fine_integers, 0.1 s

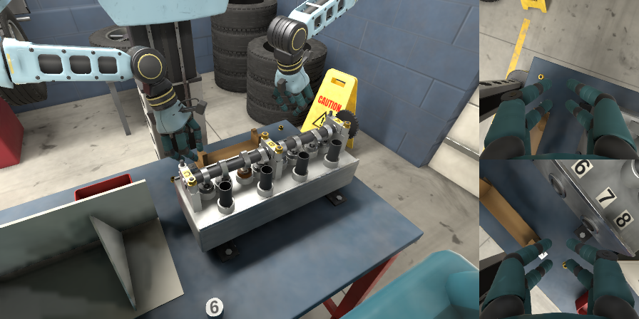R 306 -69 95, 19 22 -96, 77 -64 0, 20, tips 19 -18 131, 19 18 131, -19 18 131, -19 -18 131. L 279 258 121, -11 32 -94, 95 33 0, 20, tips 19 18 131, 19 -18 131, -19 -18 131, -19 18 131. Base. Camera 800 -191 509, -66 35 -66, 47 89 0
30613,-6894,9502,-27071,-12658,-4016,1987,1857,-1797,13099,1857,1810,13078,-1857,1832,13069,-1857,-1819,13066,27866,25776,12094,-16515,-23156,-2854,2018,1857,1831,13118,1857,-1807,13127,-1857,-1826,13072,-1857,1805,13069,0,0,0

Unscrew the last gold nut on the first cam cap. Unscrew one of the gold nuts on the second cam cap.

31924,-5092,11664,-30333,-4440,-4619,2011,1857,-1802,13102,1857,1833,13086,-1857,1863,13079,-1857,-1851,13075,31318,25412,15447,-22962,-17805,-4060,2035,1857,1789,13152,1857,-1835,13136,-1857,-1863,13082,-1857,1842,13080,-14,-1,-2
